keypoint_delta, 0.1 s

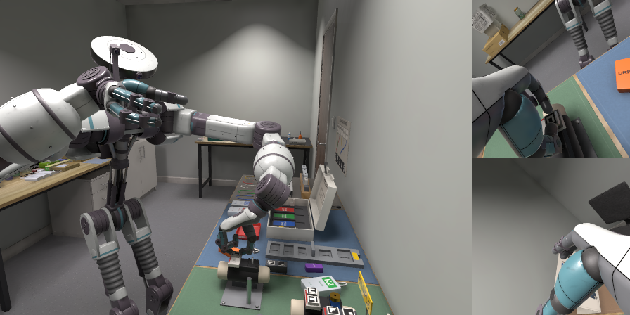R -137 32 605, 97 18 -15, -18 13 -98, 119, tips 21 -14 152, 30 130 154, 6 130 155. L -2 523 871, -1 99 -11, 99 -1 -12, 10, tips 24 -36 134, 28 -76 135, 9 -56 79. Base. Camera 626, 0 22 97, 100 0 0

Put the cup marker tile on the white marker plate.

R501500499t500500500 L500512500490499501509499499t502486495i502513494m500500500 B500500500
